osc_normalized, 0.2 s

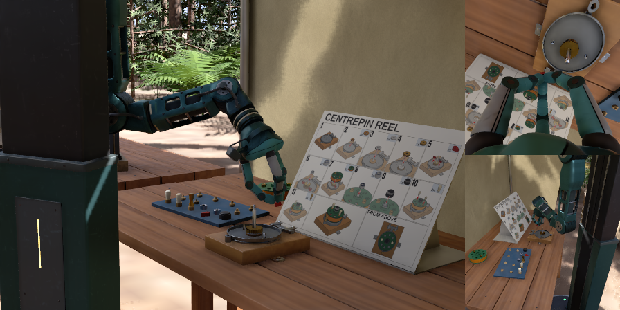R 129 -378 116, 7 -33 -94, 66 72 -21, 0, tips 0 -6 150, 9 5 151, -8 4 151. Base. Camera -1225 -934 477, 88 43 -18, 44 -90 1

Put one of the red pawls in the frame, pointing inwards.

[-0.111, 0.011, -0.024, 0.222, 0.104, 0.257, 1.00, 0.000, 0.000, 0.000, 0.000, 0.000, 0.000, 0.000, 0.000, 0.000, 0.000, 0.000, 0.000]
